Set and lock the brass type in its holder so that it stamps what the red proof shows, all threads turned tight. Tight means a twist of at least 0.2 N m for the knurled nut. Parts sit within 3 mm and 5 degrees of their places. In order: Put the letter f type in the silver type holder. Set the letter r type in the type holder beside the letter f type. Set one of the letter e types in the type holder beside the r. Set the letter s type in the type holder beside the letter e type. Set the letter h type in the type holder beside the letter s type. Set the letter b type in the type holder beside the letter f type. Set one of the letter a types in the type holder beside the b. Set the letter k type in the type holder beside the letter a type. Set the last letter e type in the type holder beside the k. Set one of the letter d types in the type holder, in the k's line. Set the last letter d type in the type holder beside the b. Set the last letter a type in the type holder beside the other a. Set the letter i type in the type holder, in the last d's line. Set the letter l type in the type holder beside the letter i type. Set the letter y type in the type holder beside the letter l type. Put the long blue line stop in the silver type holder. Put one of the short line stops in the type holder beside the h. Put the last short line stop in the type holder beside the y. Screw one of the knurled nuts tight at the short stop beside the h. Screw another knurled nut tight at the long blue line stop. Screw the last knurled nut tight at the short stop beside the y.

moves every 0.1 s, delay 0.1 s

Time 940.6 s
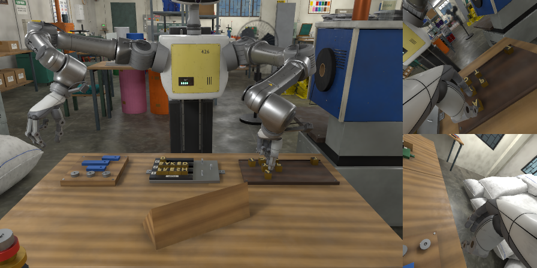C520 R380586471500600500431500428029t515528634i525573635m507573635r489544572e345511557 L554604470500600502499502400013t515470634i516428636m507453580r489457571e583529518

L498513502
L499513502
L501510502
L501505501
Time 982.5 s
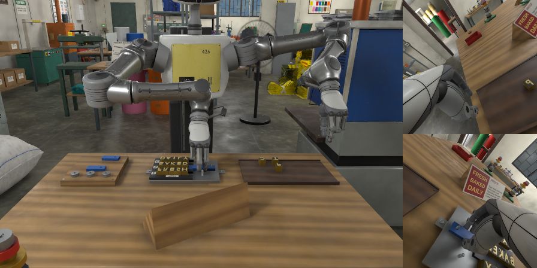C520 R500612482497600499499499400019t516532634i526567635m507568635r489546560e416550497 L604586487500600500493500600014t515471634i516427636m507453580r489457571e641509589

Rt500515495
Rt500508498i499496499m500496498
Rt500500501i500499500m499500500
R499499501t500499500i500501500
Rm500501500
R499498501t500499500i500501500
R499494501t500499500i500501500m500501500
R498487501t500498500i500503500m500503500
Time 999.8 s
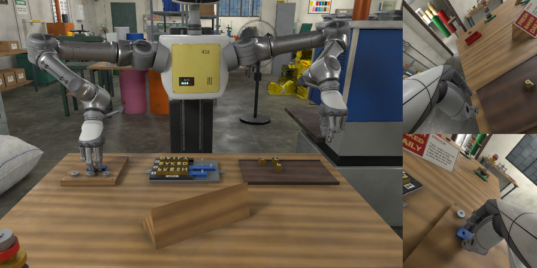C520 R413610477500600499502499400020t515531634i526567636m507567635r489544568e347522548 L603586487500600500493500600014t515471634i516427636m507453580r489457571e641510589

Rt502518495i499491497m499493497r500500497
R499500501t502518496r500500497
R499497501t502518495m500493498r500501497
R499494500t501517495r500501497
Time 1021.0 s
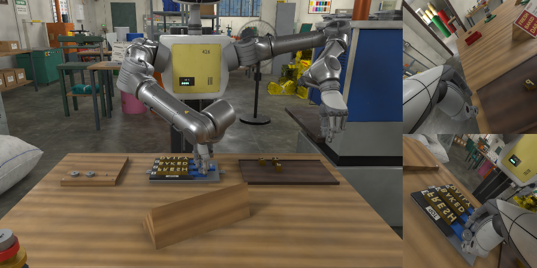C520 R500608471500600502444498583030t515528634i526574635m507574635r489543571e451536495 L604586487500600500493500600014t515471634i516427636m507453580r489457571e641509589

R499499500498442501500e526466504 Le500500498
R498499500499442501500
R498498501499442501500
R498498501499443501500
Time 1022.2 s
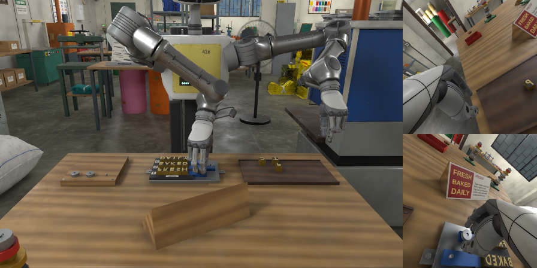C520 R500608471499600499489498401030t515528634i526574635m507574635r489543571e436500497 L604586487499600500493500600014t515471634i516427636m507453580r489457571e641509589

R497499501500444499500e460488506
R497499501500452499500
R498498500500473498500
hold
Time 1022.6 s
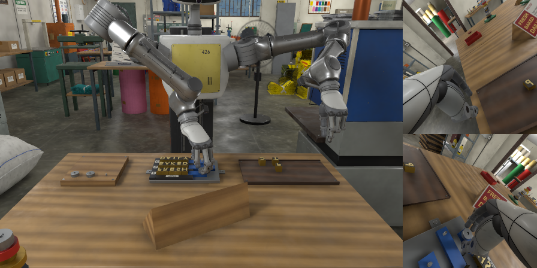C520 R500608472500600498559498420030t515528634i526574635m507574635r489543571e424496500 L604586487500600500493500600014t515471634i516427636m507453580r489457571e641509589

hold
hold
hold
R498500500t500501500i500499500
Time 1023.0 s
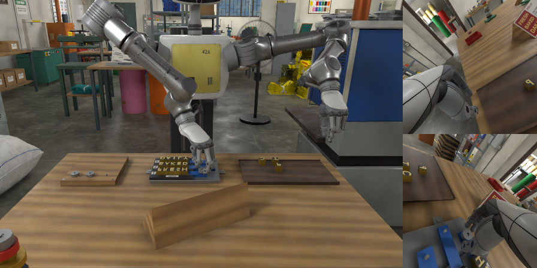C520 R500608472501600498561498421030t515528634i526574635m507574635r489543571e423496500 L604586487499600500493500600014t515471634i516427636m507453580r489457571e641509589

R498501500t501504500i500496500m500496500
R499501501t501505500i500495500
Rt501504500i500495500m500495500
Rt501504500i499500500m500495500
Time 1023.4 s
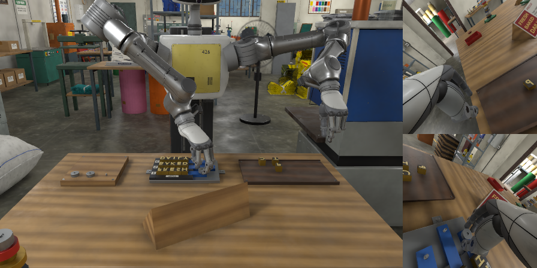C520 R500609471502600499561498421023t515532634i526570636m507570635r489543571e423496499 L604586487500600500493500600014t515471634i516427636m507453580r489457571e641509589

R499500501500502500500t501504500i500501500m501500500
R499500501500512500500t500505499i500496499m500498499r500500499
R499500501500525500500t501511496i500492498m500495497r500500497
R500499501500541500500t501513496i499491498m499492497e526511494
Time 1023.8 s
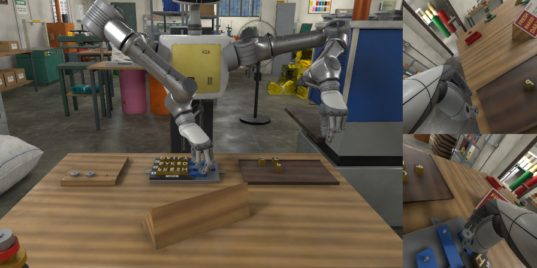C520 R500609471501600499546498411019t516534634i526569635m507569635r489543570e424499499 L604586487500600500493500600014t515471634i516427636m507453580r489457571e641509589

R501499501500554500500t501515495r500500497
R501499500500559501500t501516495i498491498m500493498r500500497
R501499500500560501500t501517495m500494498r500500497
R501499500499560501500t501517495m500495498r500500497
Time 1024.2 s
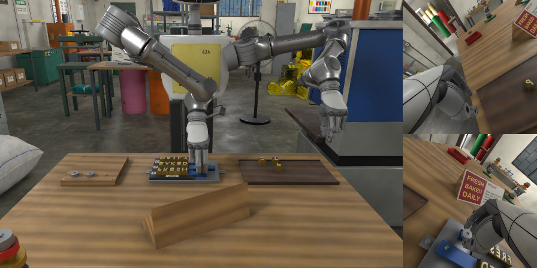C520 R500609472500600499466499406018t516533634i526568636m507566635r489544566e440505496 L604586487500600500493500600014t515471634i516427636m507453580r489457571e641509589

R500499499499560501500t501518494i498492497r500501497
R500499499500561501500t501518494r500501497
R499499499500561500500t501518494r500501497
R499499498500560500500t501518495r500501498
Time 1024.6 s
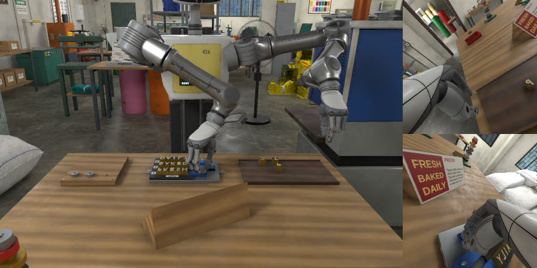C520 R500609472499600500406499467018t516533634i525568635m507567635r489545562e453517496 L604586487500600500493500600014t515471634i516427636m507453580r489457571e641509589

R498499498500560500500t501517495
R498499499500560500500t501517495r500502499e512525502 Le500501498
R497499499500560500500t501518494
R497499499499561500500t501518494
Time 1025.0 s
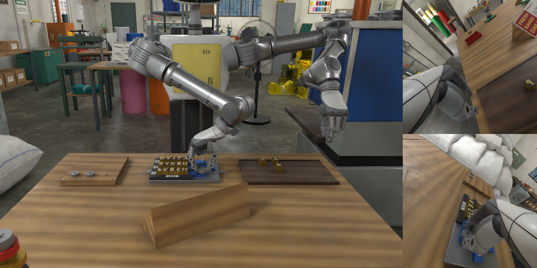C520 R501609471498600501414498551018t516533634i525568635m506567635r489547560e456528496 L604586487500600499493500600014t515471634i516427636m507453580r489457571e641509589

R497499499500561500500t501518494
R496499499500560500500t501517495
R496499500500560499500t501517495e460515496
R496499500500561499500t501517495e449509497
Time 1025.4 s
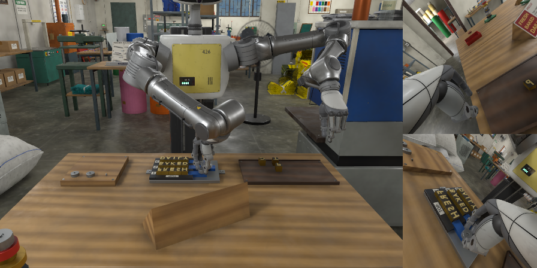C520 R500609471499600501484499599018t516534634i525568635m506567635r489547560e444536494 L604586487499600500493500600014t515471634i516427636m507453580r489457571e641509589

R495499501500561499500t501517495
R496498501500561499500t501517495
R496499501500561499500t501517495
R496499502500561499500t501517495i499492498
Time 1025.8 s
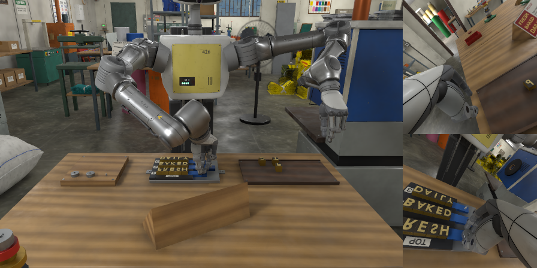C520 R500609471500600501557500582018t516534634i525568635m506568635r489547560e418537495 L604586487499600500493500600014t515471634i516427636m507453580r489457571e641509589

R497498502500560498500t501516495
R497499502500558498500t500516494m500493497
R498498502500555498500t500516494
R498498502500538498500t500515495i499491497m500492497
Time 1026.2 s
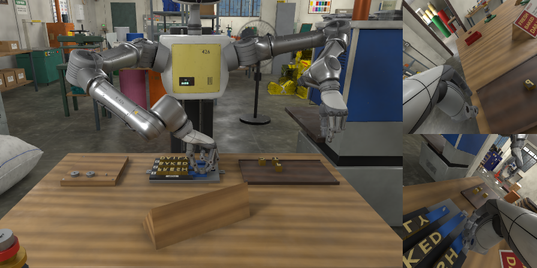C520 R500609471500600500599500510018t516535633i526569635m507569635r489547560e401527499 L604586487499600500493500600014t515471634i516427636m507453580r489457571e641509589

R499498502t500515495
Rt500515495
Rt500515495
Rt500513496i498493498m500493498
